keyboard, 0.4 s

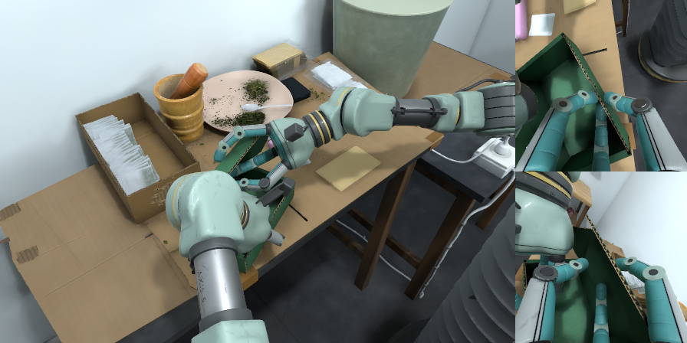R -57 479 459, -90 27 -33, -37 -10 92, 44, tips 0 -30 147, 26 15 147, -26 15 146. L -3 578 404, 30 86 43, 84 -2 -54, 10, tips 0 13 147, 11 -6 146, -12 -6 146. Base. Camera 619, -1 72 69, 100 2 0

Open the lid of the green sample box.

R> x1
